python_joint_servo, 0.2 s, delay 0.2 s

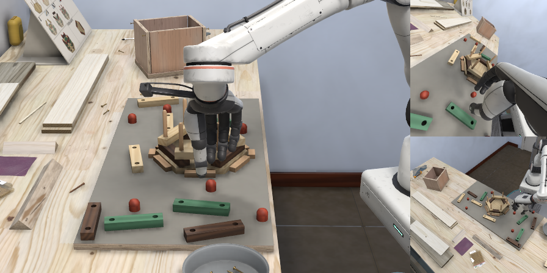R joints -15 22 89 -68 109 91, 593 12 108, 0 -2 -100, -26 -97 2, 40, tips 21 36 177, 30 97 178, 5 98 178, -18 98 173, -39 101 155. Torso joints 326. Base. Camera 829 1246 736, -18 -89 -42, -98 20 -1
arm.servo_j([-0.270, 0.383, 1.559, -1.181, 1.909, 1.596])
arm.gripper.move(0.040)
arm.move_thumb(0.021, 0.036, 0.177)
arm.move_index(0.030, 0.097, 0.178)
arm.move_middle(0.005, 0.098, 0.178)
arm.move_ring(-0.018, 0.098, 0.173)
arm.move_little(-0.039, 0.101, 0.155)
torso.move(0.326)
base.move(0.000, 0.000, 0.000)

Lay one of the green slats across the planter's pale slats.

arm.servo_j([-0.323, 0.480, 1.517, -1.129, 1.895, 1.697])
arm.gripper.move(0.041)
arm.move_index(0.030, 0.098, 0.178)
